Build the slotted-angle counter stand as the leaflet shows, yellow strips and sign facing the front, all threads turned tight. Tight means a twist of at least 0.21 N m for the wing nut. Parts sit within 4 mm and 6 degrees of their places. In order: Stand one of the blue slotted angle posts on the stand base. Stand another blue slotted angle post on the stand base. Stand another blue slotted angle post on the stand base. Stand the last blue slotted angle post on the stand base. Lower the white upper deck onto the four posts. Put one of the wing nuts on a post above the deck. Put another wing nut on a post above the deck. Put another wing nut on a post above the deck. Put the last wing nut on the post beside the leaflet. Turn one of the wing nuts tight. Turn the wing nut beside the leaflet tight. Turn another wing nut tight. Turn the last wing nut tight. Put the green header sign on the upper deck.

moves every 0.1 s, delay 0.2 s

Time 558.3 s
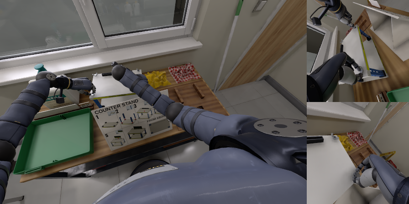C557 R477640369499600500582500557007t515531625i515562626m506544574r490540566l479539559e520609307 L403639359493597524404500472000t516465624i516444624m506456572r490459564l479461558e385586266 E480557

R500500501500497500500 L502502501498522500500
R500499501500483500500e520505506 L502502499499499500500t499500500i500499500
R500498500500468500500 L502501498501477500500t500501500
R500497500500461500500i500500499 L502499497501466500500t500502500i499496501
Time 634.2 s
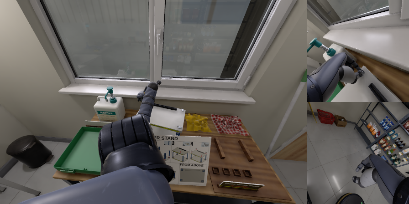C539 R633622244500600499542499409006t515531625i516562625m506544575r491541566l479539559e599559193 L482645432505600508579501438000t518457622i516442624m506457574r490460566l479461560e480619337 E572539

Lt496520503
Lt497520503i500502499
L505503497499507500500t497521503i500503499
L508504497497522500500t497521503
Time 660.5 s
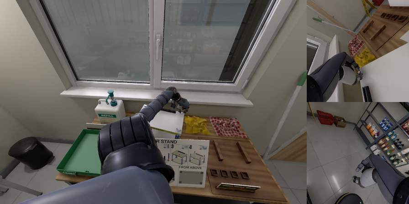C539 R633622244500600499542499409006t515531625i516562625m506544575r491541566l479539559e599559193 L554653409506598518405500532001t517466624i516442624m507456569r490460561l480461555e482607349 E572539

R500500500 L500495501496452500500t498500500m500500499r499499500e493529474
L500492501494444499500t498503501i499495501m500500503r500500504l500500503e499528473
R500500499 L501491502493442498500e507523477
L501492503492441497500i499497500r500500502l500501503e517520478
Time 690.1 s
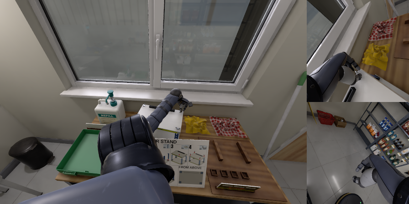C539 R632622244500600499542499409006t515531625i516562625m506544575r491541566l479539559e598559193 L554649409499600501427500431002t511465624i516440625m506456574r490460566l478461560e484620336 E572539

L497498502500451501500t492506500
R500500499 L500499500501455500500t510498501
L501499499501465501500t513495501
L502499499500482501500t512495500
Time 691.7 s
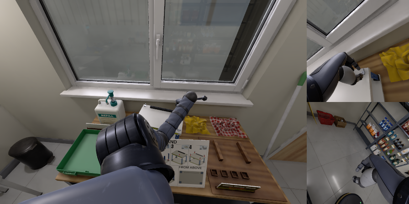C539 R633622244500600499542499409006t515531625i516562625m506544575r491541566l479539559e599559193 L553648410500600500510500400004t515467624i516440625m506456574r490460566l478461560e504623327 E572539

L499509502500502499500
L499512502500504500500
L499511501500506500500
L499508500500517500500
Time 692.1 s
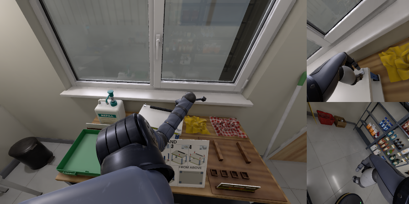C539 R633622244500600499542499409006t515531625i516562625m506544575r491541566l479539559e599559193 L553651410500600500506500400004t515467624i516440625m506456574r490460566l478461560e502623327 E572539

R500500499 L500504500500529500500
L499501500500535500500
L499500500500536499500
L499500501500536499500t497499500i500501500
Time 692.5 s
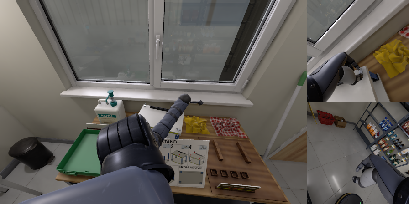C539 R633622244500600499542499409006t515531625i516562625m506544575r491541566l479539559e599559193 L553653410500600500477500403005t516467625i515439625m506456574r490460566l478461560e496624328 E572539

L500501501500535500500
L500500501500524500500t492499500i500503500
L500500501500510499500t490498499
Lt488498499
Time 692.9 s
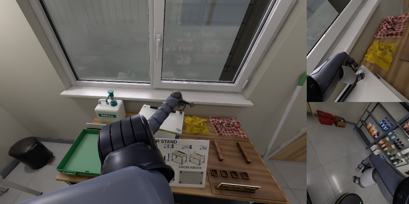C539 R633622244500600499542499409006t515531625i516562625m506544575r491541566l479539559e599559193 L553653411500600500433500426006t522468625i515438626m506456574r490460566l478461560e485621334 E572539

L500501500t487498498i501504499
Lt486497498
Lt486497498i501504498
Lt485497498
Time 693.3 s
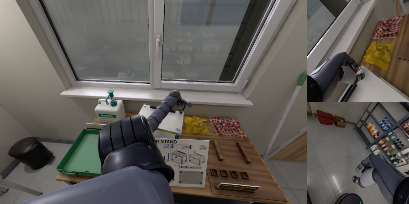C539 R633622244500600499542499409006t515531625i516562625m506544575r491541566l479539559e599559193 L553653411501600500430501428006t521468625i515438626m506456574r490460566l478461560e484620336 E572539

L499500500t484496498
Lt484496498i501504499
L499500501500507500500t484496498i501505499
L499500502500519500500t483496497
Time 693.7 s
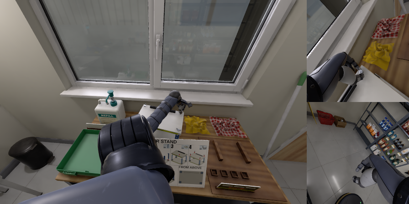C539 R633622244500600499542499409006t515531625i516562625m506544575r491541566l479539559e599559193 L553653411501600500431500428005t519468625i515438625m506456574r490460566l478461560e484620335 E572539

L499501503500528500500i501506499
L500501503500531500500t483496497
L500500503500526500500t482495497i501507498
L499500503500515500500t481495497
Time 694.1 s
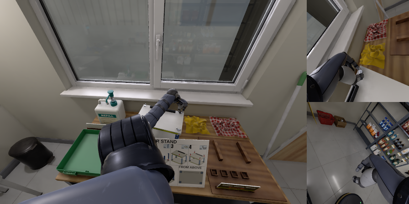C539 R633622244500600499542499409006t515531625i516562625m506544575r491541566l479539559e599559193 L553653411500600500413500450005t518467624i515438626m506456574r490460566l478461560e482617339 E572539

Li501508498
Lt479495496
hold
L500501503500507500500t479494495
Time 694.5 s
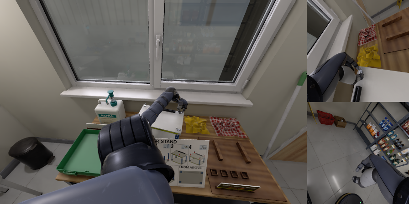C539 R633622244500600499542499409006t515531625i516562625m506544575r491541566l479539559e599559193 L553653411500600499406500465005t519467625i515438626m506456574r490460566l478461560e482613343 E572539

L500501502500520500500t478494495i502509497
L501500501501529500500
L502500502501533500500t477494495i502510497
L502500502500534500500
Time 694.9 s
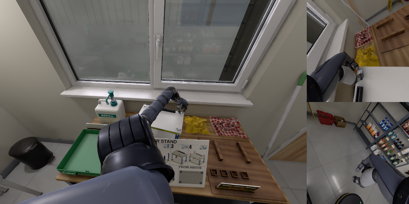C539 R633622244500600499542499409006t515531625i516562625m506544575r491541566l479539559e599559193 L553653411500600500401500487005t518468624i515438626m506456574r490460566l478461560e484610347 E572539

L502500502500534500500t476493495
L502500502500528500500i502510497
L502500502500516500500
Lt475493495i502511497
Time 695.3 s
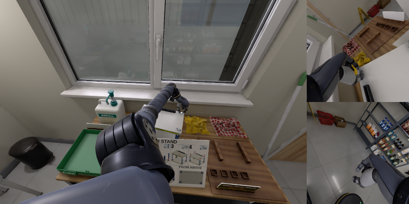C539 R633622244500600499542499409006t515531625i516562625m506544575r491541566l479539559e599559193 L554653411500600500404500529006t521468624i515438626m506456574r490460566l478461560e495599354 E572539

R500500500
hold
Lt474493496
L501500501500505500500i502511497
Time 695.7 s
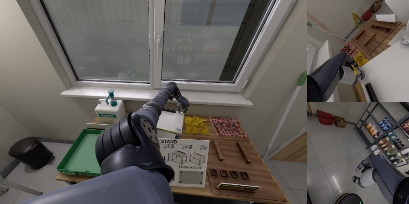C539 R633622244500600499542499409006t515531625i516562625m506544575r491541566l479539559e599559193 L554653411500600500405500532005t522468624i515438626m506456574r490460566l478461560e497598355 E572539

L501500500500509500500
L501500500500510500500i502512496
hold
hold
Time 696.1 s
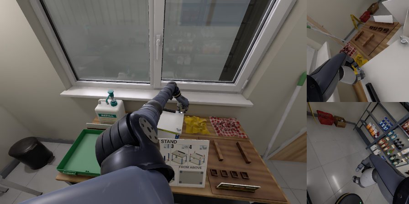C539 R633621244500600499542499409006t515531625i516562625m506544575r491541566l479539559e599559193 L554653411500600500407500537005t523468625i515438626m506456574r490460566l478461560e498596355 E572539

hold
L500501499500489500500
L500501498500475500500i502513496
R500500501 L499501498501468499500i502512496e466534479
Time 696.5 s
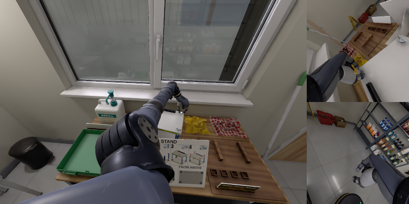C539 R633622244500600499542499409006t515531625i516562625m506544575r491541566l479539559e599559193 L554653411499600499407500537005t523468625i515439626m506456574r490460566l478461560e499595356 E572539

R500500502 L499500499500466499500t477492494
L499500500500476499500
Lt484492494
Lt486493495
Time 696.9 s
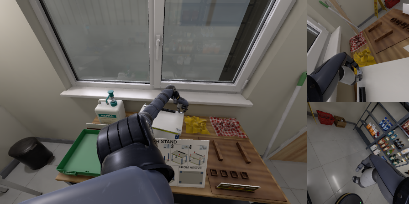C539 R633622244500600499542499409006t515531625i516562625m506544575r491541566l479539559e599559193 L553653410500600499400500490004t511468624i516440625m506456574r490460566l478461560e486608348 E572539

Lt488492496
L499499502500500500500t489494496i502508497
L499498502500491500500t490494496
L499498502500481500500t491495497i502507497
L499497502501484500500t492495498
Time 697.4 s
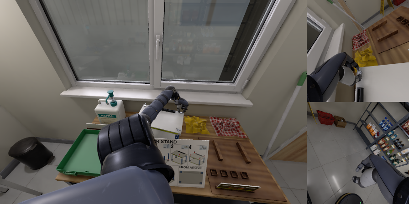C539 R633622244500600499542499409006t515531625i516562625m506544575r491541566l479539559e599559193 L553654410501600499401500484004t510468624i516441625m506456574r490460566l478461560e483611345 E572539

L499497502501493500500t495496498i501505498
L499497502t496497499i500504499
Lt498497499
L500500500500500500500t499497499i500503499
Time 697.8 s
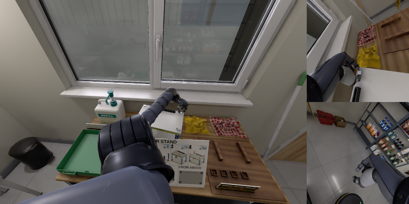C539 R632622244500600499542499409006t515531625i516562625m506544575r491541566l479539559e599559193 L553654410501600499406500466003t508467623i517442624m506456574r490460566l478461560e481613343 E572539

Lt499498500i500502500
Lt500498500i500501500
Lt502498500i500501500
Lt502499500i499500500
Lt503502500i499496500
Lt503506500i499493500
Lt503507500i499492500
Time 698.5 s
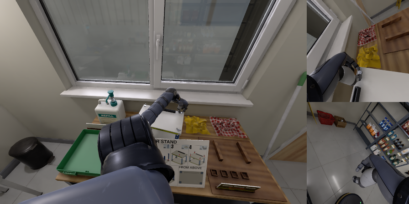C539 R633622244500600499542499409006t515531625i516562625m506544575r491541566l479539559e599559193 L553654410501600499406500466003t511467624i516441625m506456574r490460566l478461560e481613343 E572539

Lt502505501
Li500497501
hold
L499499500
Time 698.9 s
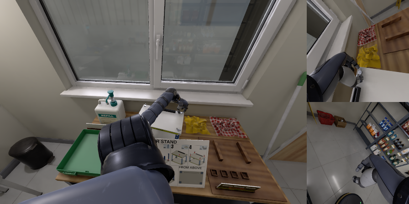C539 R633622244500600499542499409006t515531625i516562625m506544575r491541566l479539559e599559193 L553654410501600499406500466014t514474624i515433625m506456574r490460566l478461560e481613343 E572539

L499495500
L500491501
L500487501501501501500
L500485500
L500483500500500500500
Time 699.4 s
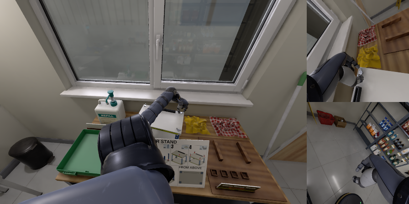C539 R633622244500600499542499409006t515531625i516562625m506544575r491541566l479539559e599559193 L553652410501600499406500466014t514474625i515432626m506456574r490460566l478461560e481613343 E572539

L500484500
L500489500
hold
hold
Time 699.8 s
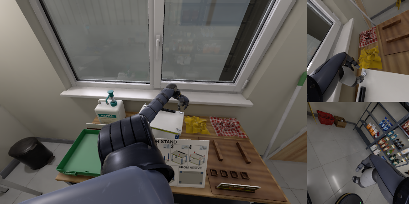C539 R633622244500600499542499409006t515531625i516562625m506544575r491541566l479539559e599559193 L553645410500600500406500467014t514474625i515432626m506456574r490460566l478461560e480611345 E572539

hold
Lt501501500i500498500m500500501
Lt500509501i500489501m499499511r500501505l501500501
Lt500523502i500479502m498491532r499499525l501503513
Lt500533499i502469499m497462547r497474549l499491537
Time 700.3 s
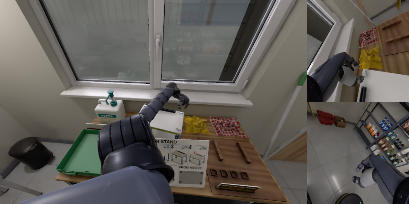C539 R633622244500600499542499409006t515531625i516562625m506544575r491541566l479539559e599559193 L553644410500600500406500467015t515474625i515432626m506457575r490460567l478461560e480611345 E572539

Lt501530497i504473497m498441539r496442550l493459547
Li506482496m499446519r497441531l491438531
Li504492498r500456507l494447508
Lm501489499r501482498
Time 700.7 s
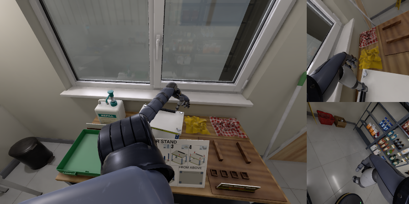C539 R633622244500600499542499409006t515531625i516562625m506544575r491541566l479539559e599559193 L553644410500600500406500467094t515510624i519397625m503404626r487413624l473427610e480611345 E572539

Lr501491498l501488494
R499500497500498500500 L502499497t500493501i500514501m500509500r500507499l501510504
R499499492500495500500 L507498493500498500500t500489501i500517501m500512500r500511499l501510504
R498497483500490500500e504489476 L515496486500496500500t499485501i500515501m500512500l500511504
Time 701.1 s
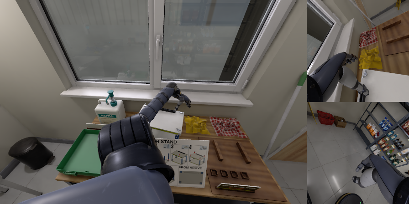C539 R632622244500600499542499409006t515531625i516562625m506544575r491541566l479539559e599559193 L553644410500600500406500467096t515512623i521394624m504394625r488394622l472399604e480611345 E572539

R496496474500484500500e505480465 L525492478500494500500t499487500i500513500m500512500r500511500l500511501e504502495
R494496465500478500500e503479453 L533489471501492500500t500488500i500513500m500512500r500513500l499509500e514512491
R492496458500474501500e500485443 L539488465501491499500t500487500i500512500m500512500r500513500
R492495455500472501500e495487436 L543487462500490499500t500488500i500512500m500512500r500512500l500508499
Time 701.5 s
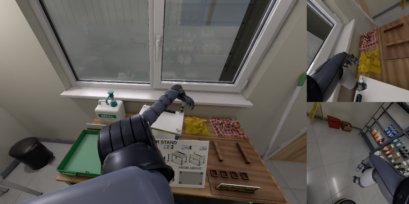C539 R631622236501600499558499419006t515531625i516562625m506544575r491541566l479539559e600555183 L561643403500600500408500460068t515495624i521415625m504410625r487409621l473417610e482612343 E572539

R492494455501471500500e488487433 L543486462500490500500t500489500i500505500m500512500r500512500l500503500e529509488
R491495456501471500500e482494432 L541489460501490500500t500490500i500505500m500512500r500511500l500504500
R490495456500471501500e474500429 L539491458501490499500t500498500i500503500m500501500r500507500l500503500
R491494456500471501500e466499429 L537492456501490499500t501485497i500512498m500503499
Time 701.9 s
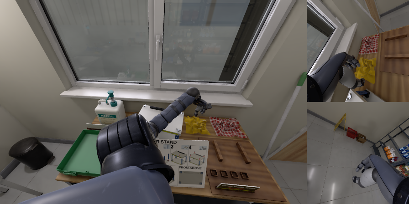C539 R627619217501600500586499450006t515531625i516562625m506544575r491541566l479539559e598548157 L579637387501600501415501447041t515482624i521427625m504425625r487425622l472425609e492617338 E572539

R490495456500471500500e458501431 L533497453500490500500t500499500i500501500m500501500
R491493456500471500500 L531497451500489499500t501486497i500506499m500507499
R491494455500471500500 L529500449500489499500t500504501i500496501m500502500
R491494455500471500500 L528502449501490500500t500503501
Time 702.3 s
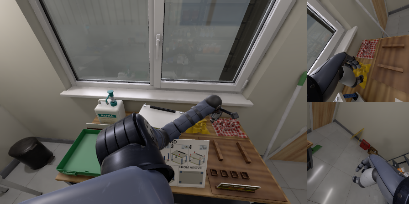C539 R623616199501600500600499491006t515531625i516562625m506544575r491541566l479539559e583548127 L594634368501600502424502435026t515473624i521434625m504429625r488430622l472428609e505621330 E572539

R491495455500471501500 L526505450501490500500
R492495456500471501500 L522512453501490500500
R493495458500472500500 L517520457500491500500i500499500e510502482
R493495461500473500500 L513527459500491500500e503500495
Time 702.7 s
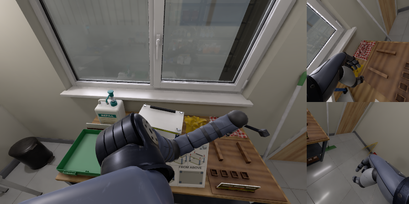C539 R619613177499600500593500538006t515531625i516562625m506544575r491541566l479539559e551554102 L606636344502600503437504422029t515475624i521431625m504431625r488430622l472428609e518625314 E572539

R493495465500475500500 L509534461500490500500e501499498
R494496471500479500500 L508539460500490500500e504498500
R497497479500485500500 L508541458500490500500e508497499
R498499487499491500500 L508541459501489500500e511500485
